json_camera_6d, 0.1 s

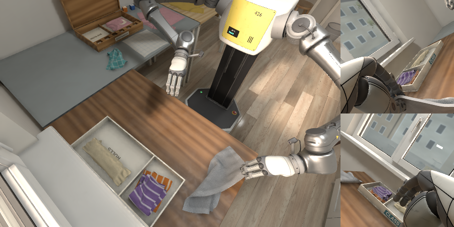R 31 -103 775, -12 88 47, -26 43 -87, 59, tips 12 13 134, 25 88 135, 6 89 135, -12 89 131. L 289 217 647, -54 51 67, 84 23 50, 0, tips 17 -43 134, 24 -59 135, 6 -59 134, -11 -56 132. Base. Camera 774, 6 -56 -83
{"right": {"position": [0.031, -0.103, 0.775], "rotation": [0.958, 0.227, -0.176, -0.261, 0.427, -0.866], "gripper": 0.059, "thumb": [0.012, 0.013, 0.134], "index": [0.025, 0.088, 0.135], "middle": [0.006, 0.089, 0.135], "ring": [-0.012, 0.089, 0.131]}, "left": {"position": [0.289, 0.217, 0.647], "rotation": [-0.100, -0.830, 0.549, 0.836, 0.229, 0.499], "gripper": 0.000, "thumb": [0.017, -0.043, 0.134], "index": [0.024, -0.059, 0.135], "middle": [0.006, -0.059, 0.134], "ring": [-0.011, -0.056, 0.132]}, "base": [0.000, 0.000, 0.000]}

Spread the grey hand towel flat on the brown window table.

{"right": {"position": [0.031, -0.103, 0.775], "rotation": [0.958, 0.227, -0.176, -0.261, 0.427, -0.866], "gripper": 0.059, "thumb": [0.013, 0.013, 0.134], "index": [0.025, 0.088, 0.135], "middle": [0.006, 0.089, 0.135], "ring": [-0.012, 0.089, 0.131]}, "left": {"position": [0.282, 0.201, 0.634], "rotation": [-0.118, -0.828, 0.549, 0.849, 0.203, 0.489], "gripper": 0.000, "thumb": [0.018, -0.054, 0.130], "index": [0.023, -0.051, 0.132], "middle": [0.006, -0.056, 0.133], "ring": [-0.011, -0.055, 0.132]}, "base": [0.000, 0.000, -0.001]}
